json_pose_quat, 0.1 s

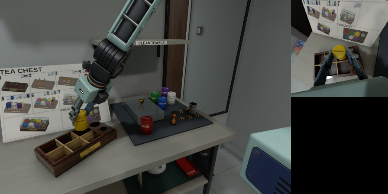R 525 448 124, 46 42 -78, 67 -74 0, 48. Camera -45 353 393, 90 -24 -36, -26 -97 0
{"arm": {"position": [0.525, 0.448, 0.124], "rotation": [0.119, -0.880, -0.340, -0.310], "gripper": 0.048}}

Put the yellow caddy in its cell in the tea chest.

{"arm": {"position": [0.524, 0.447, 0.122], "gripper": 0.039}}
